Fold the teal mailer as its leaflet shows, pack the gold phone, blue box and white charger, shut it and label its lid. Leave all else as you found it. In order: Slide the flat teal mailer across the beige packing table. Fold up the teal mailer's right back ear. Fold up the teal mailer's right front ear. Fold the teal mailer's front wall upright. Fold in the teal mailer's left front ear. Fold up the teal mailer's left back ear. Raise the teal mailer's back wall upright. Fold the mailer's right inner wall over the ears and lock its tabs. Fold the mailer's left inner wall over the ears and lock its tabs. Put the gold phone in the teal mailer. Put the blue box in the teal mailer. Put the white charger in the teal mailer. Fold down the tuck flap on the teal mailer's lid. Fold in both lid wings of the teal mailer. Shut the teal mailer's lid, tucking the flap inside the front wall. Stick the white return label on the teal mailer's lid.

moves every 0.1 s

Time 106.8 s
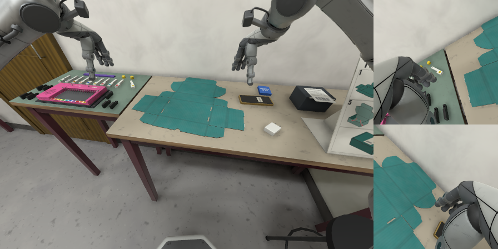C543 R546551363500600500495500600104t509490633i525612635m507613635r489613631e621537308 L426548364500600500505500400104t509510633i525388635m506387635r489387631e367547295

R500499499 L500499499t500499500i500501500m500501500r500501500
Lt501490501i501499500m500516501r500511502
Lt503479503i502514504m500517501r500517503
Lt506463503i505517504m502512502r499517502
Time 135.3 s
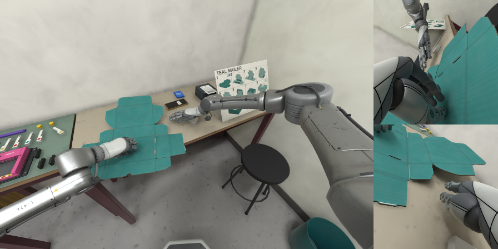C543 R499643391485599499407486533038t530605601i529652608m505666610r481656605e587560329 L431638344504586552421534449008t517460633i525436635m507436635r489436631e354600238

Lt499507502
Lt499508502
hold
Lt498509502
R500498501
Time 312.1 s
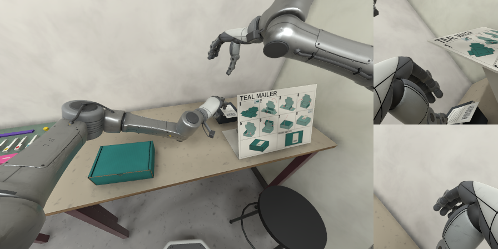C543 R530549381481594527445467577084t510501634i524601635m507601636r489602631e625539304 L540604378546569556453572449026t515470635i525428635m507428635r489428631e419572324

hold
hold
hold
hold
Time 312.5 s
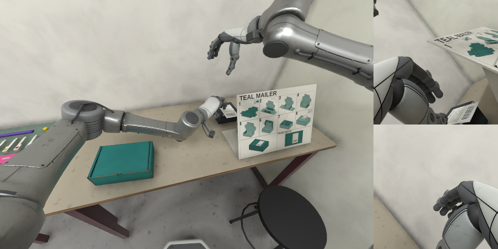C543 R530549381481594527445467577084t510501634i524601635m507601636r489602631e625539304 L539604378546569556453572449026t515470635i525428635m507428635r489428631e419572324

L517511508501500498500
L531520515501500496500e535530499
L524516510e526522498
Le510509499
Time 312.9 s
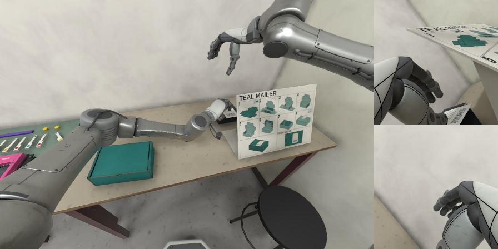C543 R530550381481594527445467577084t510501634i524601635m507601636r489602631e624539303 L548610383548567556456574449026t515470635i525428635m507428635r489428631e427580323

L499499498
L497498498
hold
hold
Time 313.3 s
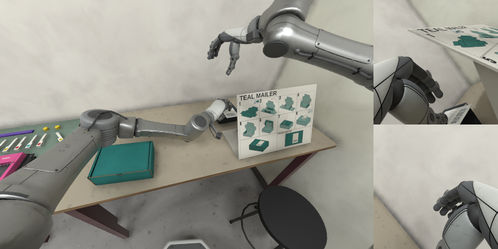C543 R530549381481594527445467577084t510501634i524601635m507601636r489602631e625539304 L548610383548567556456574449026t515470635i525428635m507428635r489428631e428580324

L511513502
L522527504500501500500e526524494
L526532506e533527492
L524529508500501499500e532524491
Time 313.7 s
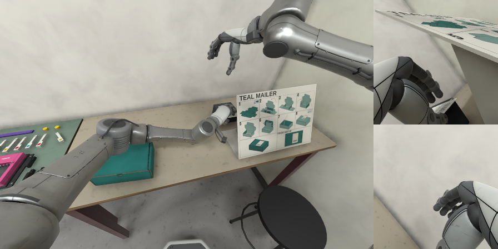C543 R530549381481594527445467577084t510501634i524601635m507601636r489602631e625539304 L557621385549567556455574450026t515470635i525428635m507428635r489428631e437588322

L516517512
L507504517
L503498520
L502498518
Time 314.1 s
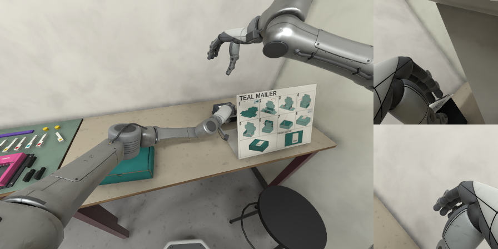C543 R530549381481594527445467577084t510501634i524601635m507601636r489602631e625539304 L561624394550567555456574450026t515470635i525428635m507428635r489428631e445592320

L502499510
L500499502
hold
hold
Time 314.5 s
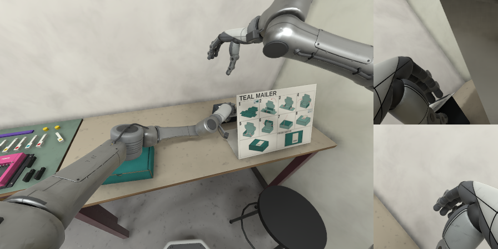C543 R530549381481594527445467577084t510501634i524601635m507601636r489602631e625539304 L561624395550567555456574450026t515470635i525428635m507428635r489428631e447592319

hold
hold
L499498498
L498497497
hold
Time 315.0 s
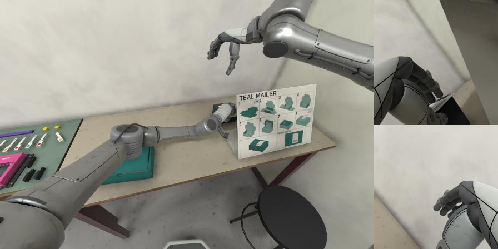C543 R530549381481594527445467577084t510501634i524601635m507601636r489602631e625539304 L561624395550567555456574450026t515470635i525428635m507428635r489428631e447592319

hold
hold
Lt501496499i500502500m500503500r500503500
Lt501494500i500504500m500505500r500505500
